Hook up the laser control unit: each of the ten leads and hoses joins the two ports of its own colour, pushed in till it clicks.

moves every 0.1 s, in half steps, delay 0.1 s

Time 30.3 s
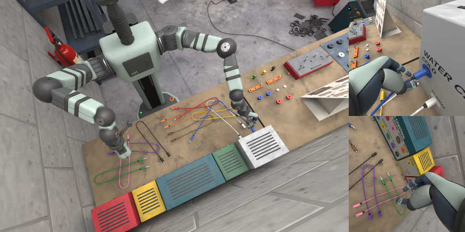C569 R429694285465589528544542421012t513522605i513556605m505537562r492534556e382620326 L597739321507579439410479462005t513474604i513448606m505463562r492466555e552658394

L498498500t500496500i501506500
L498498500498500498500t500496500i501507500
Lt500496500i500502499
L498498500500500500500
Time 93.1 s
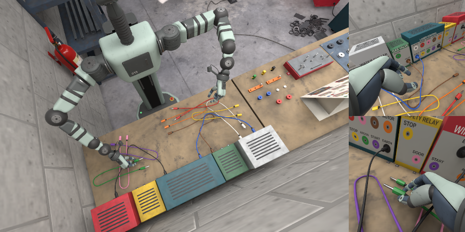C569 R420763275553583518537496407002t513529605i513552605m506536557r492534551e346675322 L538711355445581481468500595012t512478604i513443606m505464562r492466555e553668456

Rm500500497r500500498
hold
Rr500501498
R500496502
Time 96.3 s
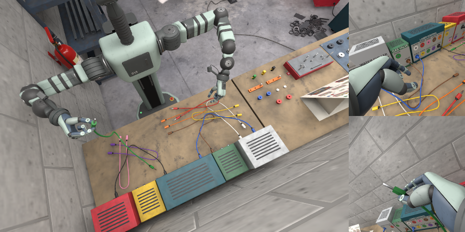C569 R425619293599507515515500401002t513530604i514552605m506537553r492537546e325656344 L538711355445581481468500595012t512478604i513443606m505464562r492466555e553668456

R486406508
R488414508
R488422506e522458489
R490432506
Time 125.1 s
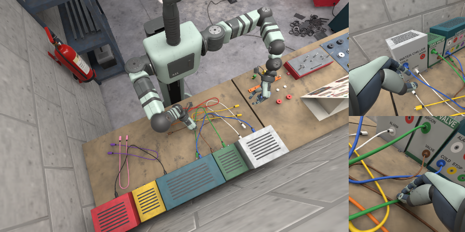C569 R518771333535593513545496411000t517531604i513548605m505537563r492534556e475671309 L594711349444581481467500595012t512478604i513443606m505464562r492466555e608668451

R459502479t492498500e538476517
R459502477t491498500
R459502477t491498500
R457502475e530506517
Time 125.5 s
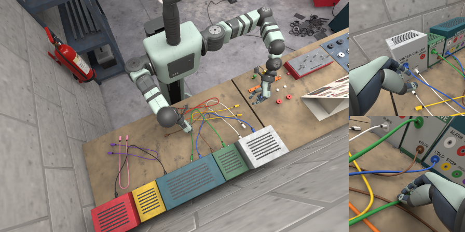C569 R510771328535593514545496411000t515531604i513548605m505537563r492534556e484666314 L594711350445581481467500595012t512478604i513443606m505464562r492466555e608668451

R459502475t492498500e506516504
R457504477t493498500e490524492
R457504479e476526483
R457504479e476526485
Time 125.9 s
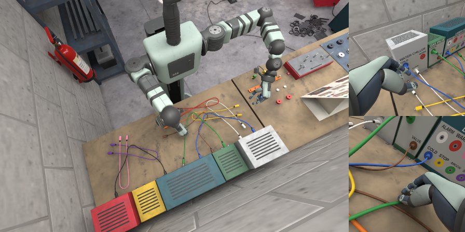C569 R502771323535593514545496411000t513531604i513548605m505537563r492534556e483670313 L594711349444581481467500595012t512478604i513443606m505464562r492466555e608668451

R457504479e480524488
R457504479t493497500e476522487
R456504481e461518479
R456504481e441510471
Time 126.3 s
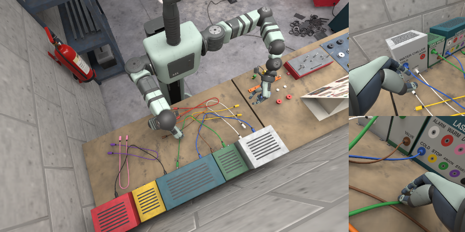C569 R495771319536592514545496411000t512530604i513548605m505537563r492534556e477674310 L594711349444581481467500595012t512478604i513443606m505464562r492466555e608668451

R456504481t494497500e435504470
R454504481e435502474
R456504481e435498478
R458504481e434494480
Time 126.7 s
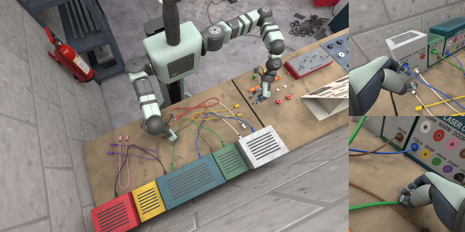C569 R487771315536592513545495411000t512530604i513548605m505537563r492534556e463674305 L594711349444581481467500595012t512478604i513443606m505464562r492466555e608668451

R458504481e436496486
R456504481500500502500e436490488
R456504481t495498500e446492495
R456504481e462496497
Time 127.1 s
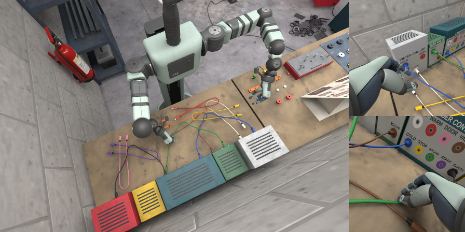C569 R479771310535593513545496411001t512530604i513548605m505537563r492534556e451672302 L594711349444581481467500595012t512478604i513443606m505464562r492466555e608668451

R460502483e476498499
R466500485
R480488494e478486499
R492474504t498497500i500502500e470472499 Le500504498
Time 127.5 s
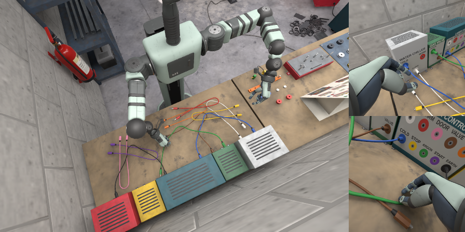C569 R473770307535593513545496411001t509529604i513548605m505537563r492534556e446670302 L594712349445581481467500595012t512478604i513443606m505464562r492466555e608668451

R496456512t500493500i499505500e470462499
R490444514t501490500i499508500
R486450514t502491500e472454505
R488458510t504497500e462458509
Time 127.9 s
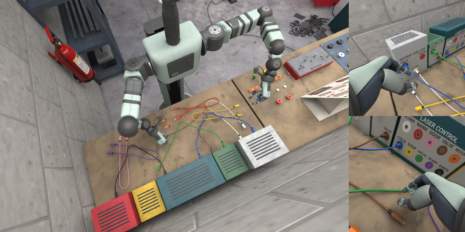C569 R471759309535593513545495411013t509520604i513555605m505537563r492534556e439660302 L594711349445581481467500595012t512478604i513443606m505464562r492466555e608667451

R494474508500500498500t503501500e472472505
Rt502503500
R498498502t501502500
hold
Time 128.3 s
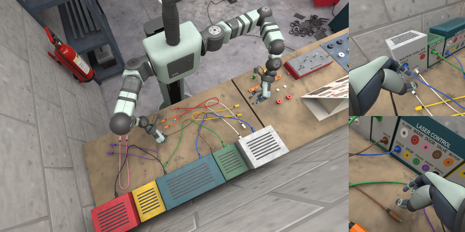C569 R471756310535593513545495411013t512521604i513556605m505537563r492534556e435657303 L594711349445581481467500595012t512478604i513443606m505464562r492466555e608668451

hold
R498488500
R498474498
R500450492502500504500
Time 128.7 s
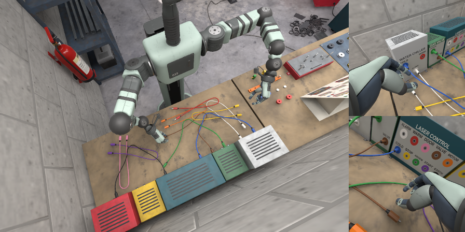C569 R471753310535593513545495411012t512522604i513556605m505537563r492534556e436654304 L594711349445581481467500595012t512478604i513443606m505464562r492466555e608668451

R500428486504498508500
R505408478506496512500
R505394466508494516500
R503390454509494522500
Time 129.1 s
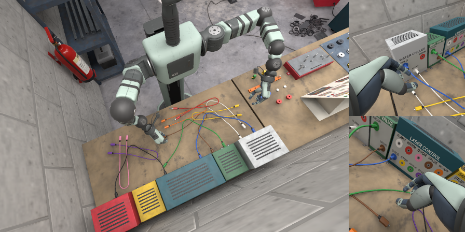C569 R471735305526595518548503412012t512522604i513556605m505537563r492534556e451627315 L594711349445581481467500595012t512478604i513443606m505464562r492466555e608668451

R501392444509494526500e615400621
R502398436509494528500
R502404428509494530500
R502410422509492534500e533476555
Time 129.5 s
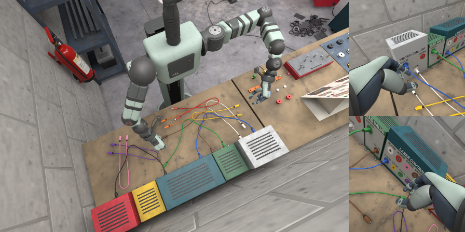C569 R471712291504597525549520415012t512522604i513556605m505537563r492534556e471611338 L594711350444581481467500595012t512478604i513443606m505464562r492466555e608668451

R502418422507492536500e519490530
R504428430505492538500e522502513
R505446444505490538500e518508500
R503464462503492532500e510508494
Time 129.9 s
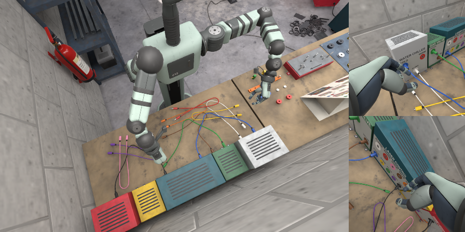C569 R471697276475593528546537419012t512522604i513556605m505537563r492534556e474610342 L594711349445581481467500595012t512478604i513443606m505464562r492466555e608668451

R501482478501494522500e508508494
R496492490502496512500
R496498498
hold
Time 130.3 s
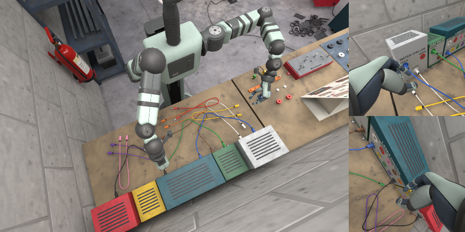C569 R472694273464589529544543421012t512522604i513556605m505537563r492534556e476611341 L594711349445581481467500595012t512478604i513443606m505464562r492466555e608668451

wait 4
R496500502
hold
R496500502
hold
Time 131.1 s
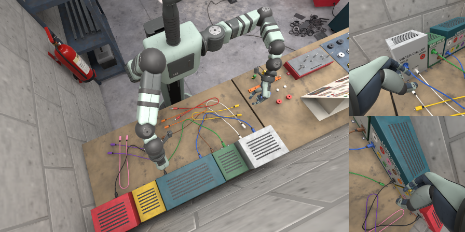C569 R471694273465589528544543421012t512522604i513556605m505537563r492534556e476611341 L594711349445581481467500595012t512478604i513443606m505464562r492466555e608668451

hold
B500499500
B498493500
B495484500
B493474500
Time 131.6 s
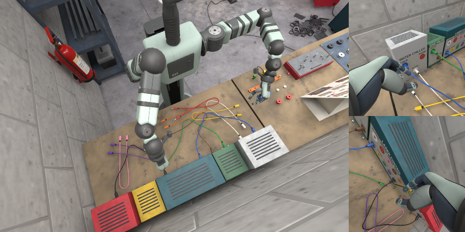C569 R470694272464589528544543421012t512522604i513556605m505537563r492534556e472611341 L592712349444581481467500595012t512478604i513443606m505464562r492466555e605668450

B491466500
B488457500
B486450500
B484445500
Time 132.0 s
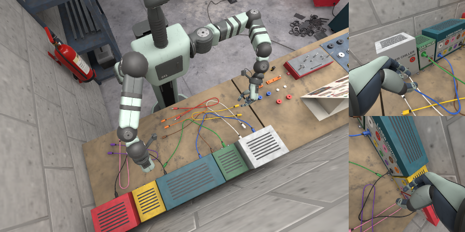C569 R450694270465589528544543421012t512522604i513556605m505537563r492534556e454611338 L573711346445581481468500595012t512478604i513443606m505464562r492466555e587668448

B483440500
B483437500
B482436500
B481434500
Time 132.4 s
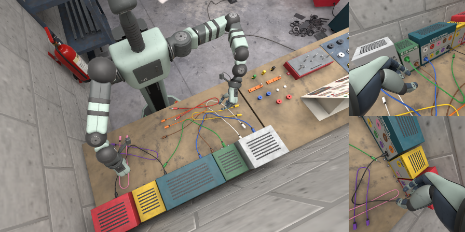C569 R422694265465589528544543421012t512522604i513556605m505537563r492534556e426611334 L545711342445581481467500595012t512478604i513443606m505464562r492466555e559668444

B482435500
B483437500
B483440500
B485445500
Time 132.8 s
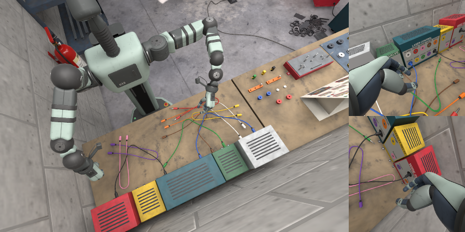C569 R393694261465589528544543421012t512522604i513556605m505537563r492534556e398611330 L516711338445581481467500595012t512478604i513443606m505464562r492466555e530668439

B486451500
B488458500
B490466500
B493474500
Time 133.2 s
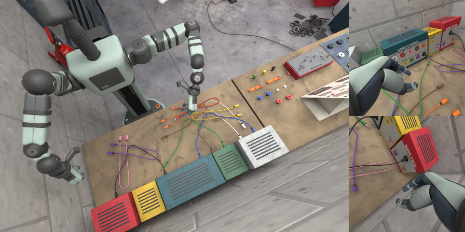C569 R373694258465589528544543421012t512522604i513556605m505537563r492534556e378611327 L496711335445581481467500595012t512478604i513443606m505464562r492466555e511668436

B495483500
B498492500
hold
hold
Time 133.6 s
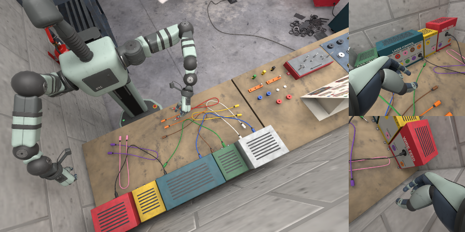C569 R369694257465589528544543421012t512522604i513556605m505537563r492534556e374611326 L491711334445581481467500595012t512478604i513443606m505464562r492466555e506668436

hold
hold
hold
hold
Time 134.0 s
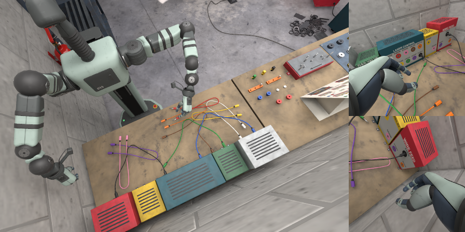C569 R370694258465589528544543421012t512522604i513556605m505537563r492534556e374611326 L492711334444581481467500595012t512478604i513443606m505464562r492466555e506668436

hold
hold
hold
L492506490
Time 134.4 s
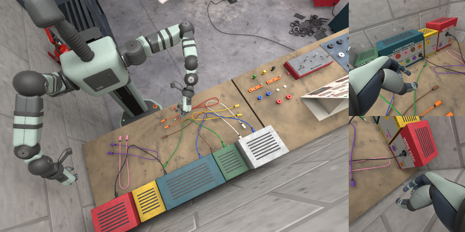C569 R370694258465589528544543421012t512522604i513556605m505537563r492534556e374611326 L492711334444581481467500595012t512478604i513443606m505464562r492466555e506668436

L487514476
L479526455
L474538437500498500500
L468550419498492500500
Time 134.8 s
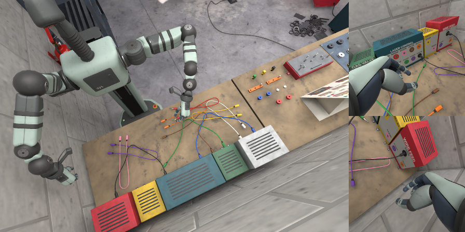C569 R369694258465589528544543421012t512522604i513556605m505537563r492534556e374611326 L489717325444581481467500594012t512478604i513443606m505464562r492466555e510668426

L464560411498486498500
L460564409498480498500
L460564411498476500500
L460566413498474500500
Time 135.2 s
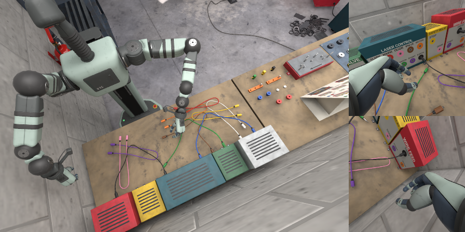C569 R370694258465589528544543421012t512522604i513556605m505537563r492534556e374611326 L481731305448581473455501589012t512478604i513443606m505464562r492466555e513672405

L462570415496472498500e487550398
L464574419496470498500
L466578423498468498500
L470576431498470498500
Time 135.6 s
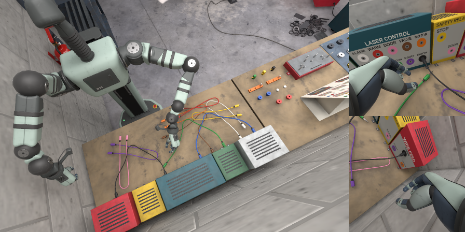C569 R370694258465589528544543421012t512522604i513556605m505537563r492534556e374611326 L475747287456581462437503578012t512478604i513443606m505464562r492466555e509683384

L473572445498472498500
L481562462498476498500
L487550476498482498500
L492534488
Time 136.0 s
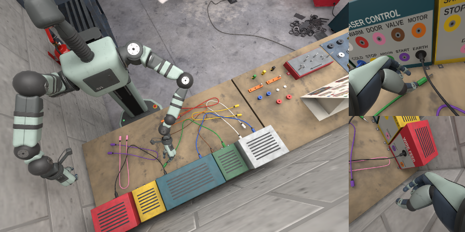C569 R369694258465589528544543421012t512522604i513556605m505537563r492534556e374611327 L471762277464581454425504566012t512478604i513443606m505464562r492466555e501692372

L496518494498496500500
L498508500
L498502502500498500500
L500498502
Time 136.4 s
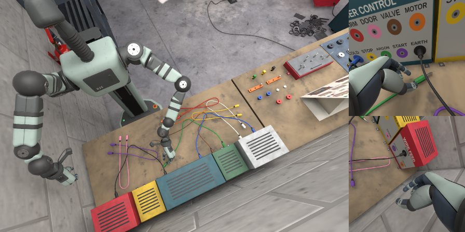C569 R369694258465589528544543421012t512522604i513556605m505537563r492534556e374611327 L470764276465581453423504564012t512478604i513443606m505464562r492466555e499694370

hold
hold
L498504498e494510498
L496510494
L494518490
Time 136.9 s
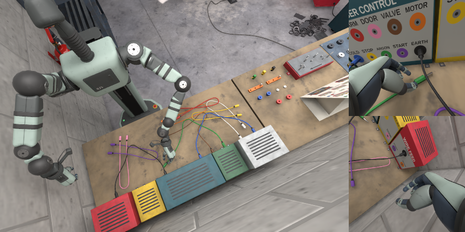C569 R369694258465589528544543421012t512522604i513556605m505537563r492534556e374611326 L470765276465581453423504564012t512478604i513443606m505464562r492466555e498696370

L494522488
L492524490
L494520492
L496514496
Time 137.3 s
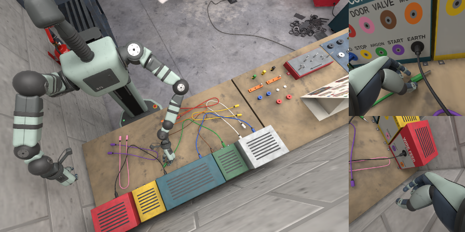C569 R369694258465589528544543421012t512522604i513556605m505537563r492534556e374611326 L469770273465581453423504564012t512478604i513443606m505464562r492466555e495698367

L496510500t500498500i500504500
L498506502t500495500i500507500
L498506502
L498508500t499496500i501507499
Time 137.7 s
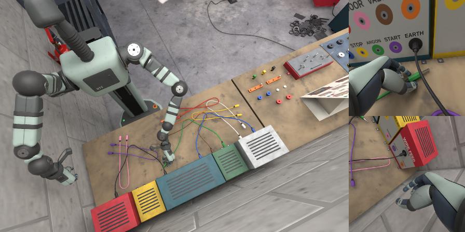C569 R369694258465589528544543421012t512522604i513556605m505537563r492534556e374611326 L469772272465581453423504564008t514476605i513447606m505464562r492466555e494699366

L500508500t499495500
L504506506t499491497i502512496m500500499
L508504512t500481492i504521491m500500497r500500498
L515500522t500473487i505528485
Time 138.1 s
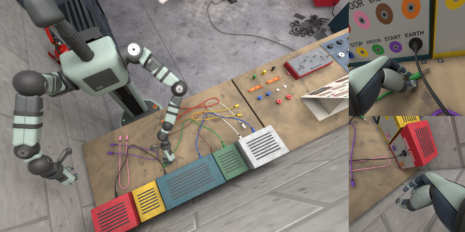C569 R369694258465589528544543421012t512522604i513556605m505537563r492534556e374611326 L469772273465581453423504564004t516474605i513450606m505464562r492466555e495699367

L521494533i505527486m500500497r500500497
L523488537m500500497
L521480533t500477490i504524488r500500498
L515474522t500485495i502517493m500500497r500500498
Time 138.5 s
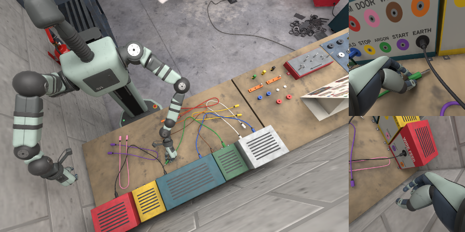C569 R369694258465589528544543421012t512522604i513556605m505537563r492534556e374611327 L474771279465581453423504564003t514473604i514451605m505463558r492466552e500696373

L510468514t500489497i501513495r500500498e516488518
L504470506t501489496m500500497r500500498e510492512
L500478504t502488496r500500498
L498486502t502487496m500500498r500499498
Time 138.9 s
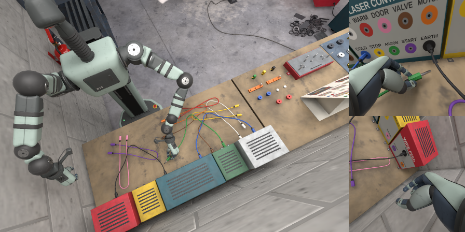C569 R369694258465589528544543421012t512522604i513556605m505537563r492534556e374611327 L476765281465581453423504564004t512474604i513451605m505463555r492466550e503693376

hold
hold
Lm500499499r500499499
L500496500
L500486502
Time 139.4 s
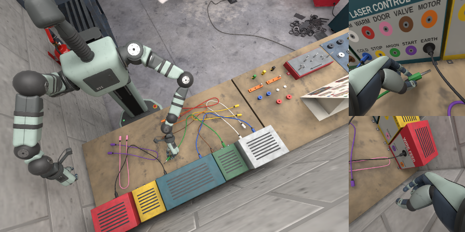C569 R369694258465589528544543421012t512522604i513556605m505537563r492534556e374611327 L476764281465581453423504564005t513474604i513451605m505462553r492465548e503693376

L500470502
L504448504
L510430506502496502500
L516422510506484506500
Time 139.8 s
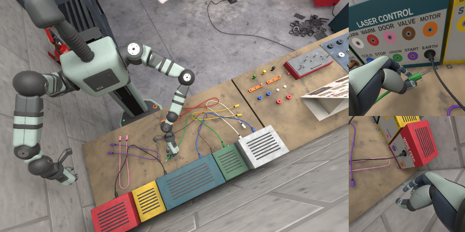C569 R369694258465589528544543421012t512522604i513556605m505537563r492534556e374611327 L477754282465581453422503563005t513474604i513451605m505462553r492465547e505688378

L518428510508474510500
L520448508510460516500t503484495i503515494r500499499e496488482
L522468509511448520500t503481494i503518493
L522490507511440526500t504479492i504520491
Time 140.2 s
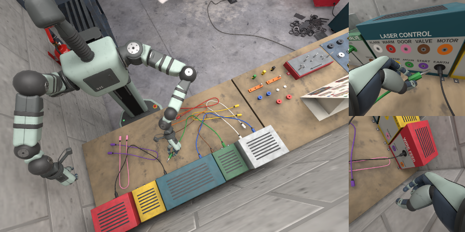C569 R369694258465589528544543421012t512522604i513556605m505537563r492534556e374611327 L482742284470580449408490538005t514474604i513451605m505462553r492464547e505684375

L520504502507436528500t503477490i504523489
L518522502505434530500t503475489i505526487
L518534500503436530500t503474488i505527486
L516544496499442528500t503477490i505524488e467534467
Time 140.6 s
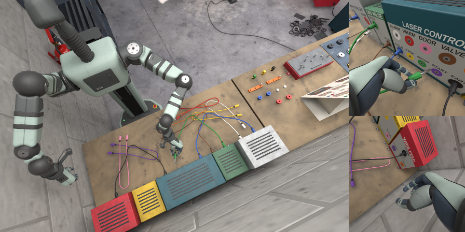C569 R369694258465589528544543421012t512522604i513556605m505537563r492534556e374611327 L487746283479577439406468492004t514473604i514451606m505462553r492464546e499686365

L514550492497448524500t502485495i503517493e467534471
L510552492498458518500t501489497i502513495
L506542492496472512500
L504528494498484508500t502488496
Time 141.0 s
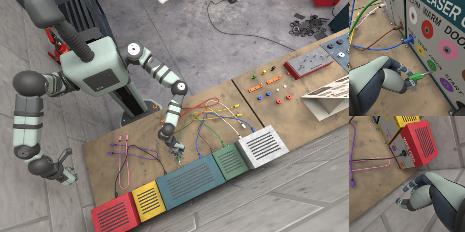C569 R369694258465589528544543421012t512522604i513556605m505537563r492534556e374611327 L490757281489573432418455465005t513474604i515451606m505462553r492464546e494693361

L502516498498492504500t503487496
L500506500
hold
hold
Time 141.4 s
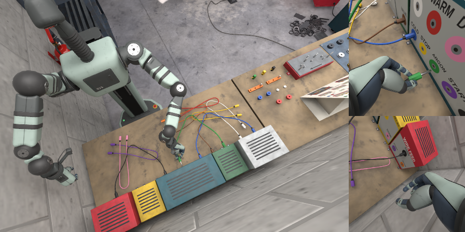C569 R369694258465589528544543421012t512522604i513556605m505537563r492534556e374611327 L491759281490572431420453463005t514474604i514451605m505462553r492464546e493694361

hold
L502498498
L506498496
L508498494
L506498494
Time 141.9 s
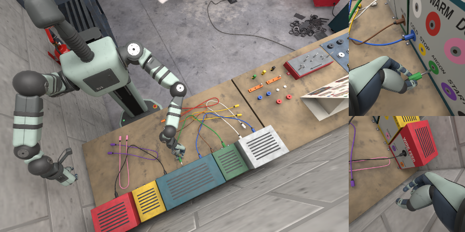C569 R369694258465589528544543421012t512522604i513556605m505537563r492534556e374611327 L492759280490572431420453463005t514474604i514451605m505462553r492464546e493693360

L504498494
L502498494
L500498496
L500498496
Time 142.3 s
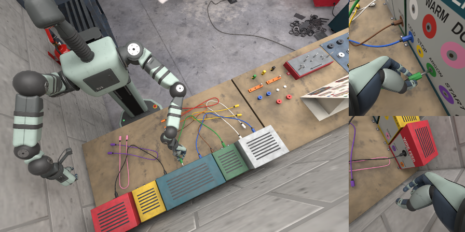C569 R369694258465589528544543421012t512522604i513556605m505537563r492534556e374611327 L493759278490572431420453463005t514474604i514451605m505462553r492464546e492693359

L500498494
L500496494
L502496492
L504496490
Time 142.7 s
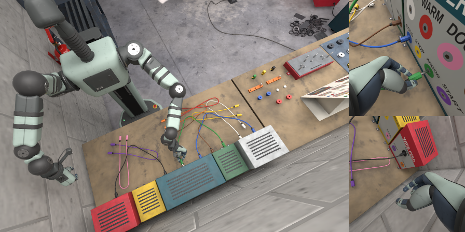C569 R369694258465589528544543421012t512522604i513556605m505537563r492534556e374611327 L494759276490572431420453463005t514474604i514451605m505462553r492464546e492692358

hold
L500496496t504484495i503515494
Lt504482494i503518493
Lt504479492i503521491
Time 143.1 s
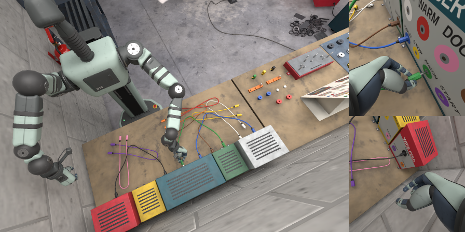C569 R369694258465589528544543421012t512522604i513556605m505537563r492534556e374611327 L494759276490572432420453463004t514473604i514450606m505462553r492464546e491692358

Lt505476490i504525488
L502496490t505474488i505527486
L504496484
L506494482
